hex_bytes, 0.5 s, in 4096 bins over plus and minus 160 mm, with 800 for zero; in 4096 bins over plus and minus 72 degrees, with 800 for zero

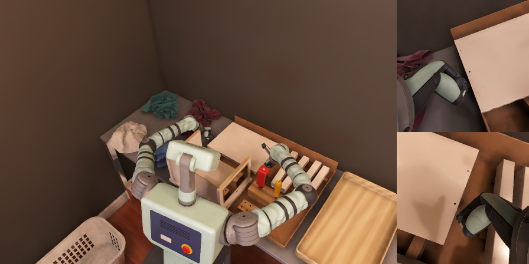R 232 1334 1080, -64 77 -3, 64 56 53, 0, tips 18 37 68, 15 40 104, 5 36 63. L -44 1334 1319, 31 88 -35, -54 -14 -83, 0, tips 18 -37 67, 14 -40 105, 5 -37 62. Base. Camera 1373, -6 69 72, 100 9 0

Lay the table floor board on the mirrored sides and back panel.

8707EC839800800800FFF8008008008057F07FF80080080085E81182C800800800FFF800800800800800800800800800800800800
